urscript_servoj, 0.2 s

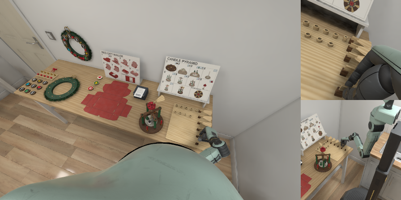R joints 44 5 90 32 -68 -35, 521 -248 53, 9 20 -98, 98 -18 5, 0, tips 19 45 149, 22 65 151, 8 52 90, -13 48 79. Torso joints 784. Base. Camera 100 22 936, 57 18 -80, 30 -95 0
servoj([0.7726, 0.0846, 1.5693, 0.5641, -1.1876, -0.6125])
rq_move(255)
set_thumb([0.019, 0.045, 0.149])
set_index([0.022, 0.065, 0.151])
set_middle([0.008, 0.052, 0.090])
set_ring([-0.013, 0.048, 0.079])
set_torso([0.784])
set_base([0.000, 0.000, 0.0000])

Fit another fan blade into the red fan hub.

servoj([0.7727, 0.0846, 1.5779, 0.5623, -1.1950, -0.6076])
set_thumb([0.020, 0.051, 0.147])
set_index([0.023, 0.060, 0.149])
set_middle([0.008, 0.052, 0.087])
set_ring([-0.013, 0.048, 0.078])
